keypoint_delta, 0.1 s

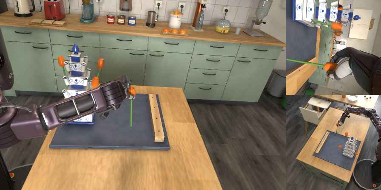R -7 416 653, 64 59 50, -51 -16 84, 25, tips 13 21 104, 20 59 105, 5 60 105, -9 36 47, -18 35 43. Base. Camera 1534, 5 54 84, 100 -9 0

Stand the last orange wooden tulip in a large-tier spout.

R453495483480491541486497510t501515496i499493498m500493497r500500500l500500500 B500500500
